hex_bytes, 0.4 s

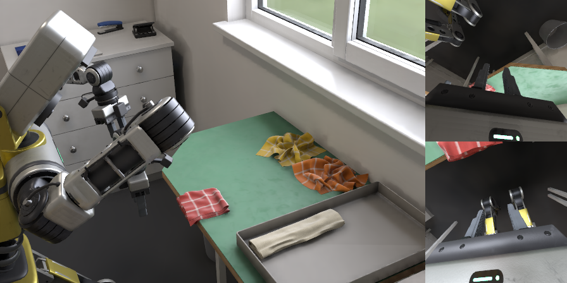R -231 796 1053, 0 100 7, 33 7 -94, 50. L -311 743 1312, 21 97 -14, 49 2 87, 30. Base. Camera 875, -3 50 86, 100 5 0

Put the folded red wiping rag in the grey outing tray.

88485682E99F8738A98BA800800800800800800B967FC800800
